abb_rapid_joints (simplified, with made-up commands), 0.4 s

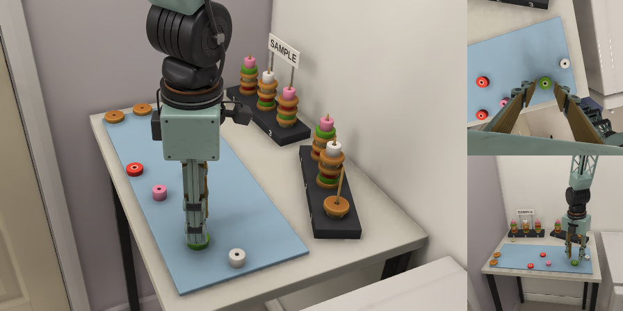R joints 65 43 122 -2 15 52, 298 -583 67, 0 -1 -100, -91 42 0, 53. Torso joints 222. Camera -300 -356 659, 73 -36 -58, -42 -91 2
MoveAbsJ [65.0,42.6,122.3,-1.8,14.6,51.9], v10, fine, tool0;
g_MoveTo 52.7;
Set_torso [221.9];

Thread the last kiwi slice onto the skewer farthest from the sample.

MoveAbsJ [65.2,43.7,121.9,-0.9,14.4,50.9], v30, fine, tool0;
